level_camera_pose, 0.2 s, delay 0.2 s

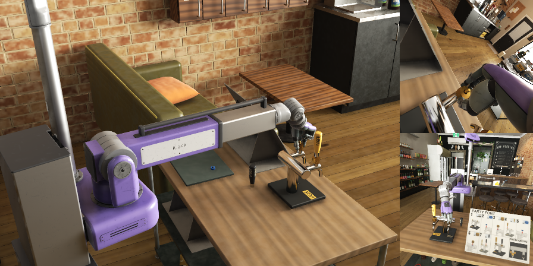R 365 922 1650, 0 100 -1, 61 1 80, 21, tips 16 29 121, 25 66 123, 6 65 123, -8 28 65, -17 30 57. Base. Camera 1886, -2 46 89, 100 4 0
R591731662500600499561501580021t500500500i500500500m500500500r500500500l500500500 B500500500

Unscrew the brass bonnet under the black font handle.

R591730662500600500487500599006t500518494i498489498m500488496r500500499
